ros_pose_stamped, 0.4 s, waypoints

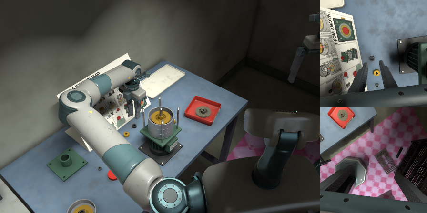R 455 -345 419, 1 0 -100, 0 -100 0, 128. L 678 300 96, 0 0 -100, -76 -65 0, 34. Base. Camera -313 318 1088, 71 -10 -69, -14 -99 0
right_pose: {position: {x: 0.4548, y: -0.3447, z: 0.4187}, orientation: {x: 1.000, y: 0.000, z: 0.003, w: 0.000}}
right_gripper: {position: 0.1280}
left_pose: {position: {x: 0.6778, y: 0.2999, z: 0.0963}, orientation: {x: 0.910, y: -0.415, z: -0.002, w: 0.001}}
left_gripper: {position: 0.0342}
base: {forward: 0.0000, left: 0.0000, turn_left: 0.000}

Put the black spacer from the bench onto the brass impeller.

right_pose: {position: {x: 0.4549, y: -0.3447, z: 0.4185}, orientation: {x: 1.000, y: 0.000, z: 0.003, w: 0.000}}
left_pose: {position: {x: 0.6820, y: 0.3048, z: 0.0146}, orientation: {x: 0.910, y: -0.416, z: 0.002, w: 0.000}}
